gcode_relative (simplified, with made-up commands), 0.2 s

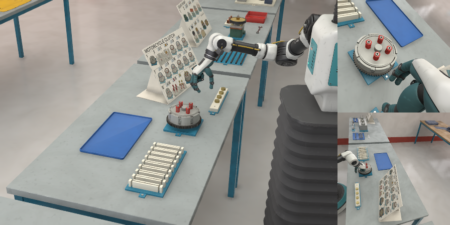R 427 -428 147, -24 14 -96, 95 24 -20, 45, tips 15 17 125, 24 77 126, 6 77 125, -10 40 66, -21 39 60. Base. Camera 482 1543 1054, 5 -88 -47, -100 -6 1

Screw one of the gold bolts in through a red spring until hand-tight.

G91 G1 X-25.3 Y-39.7 Z-16.2 A-0.9 B-3.4 C7.5 S45.4
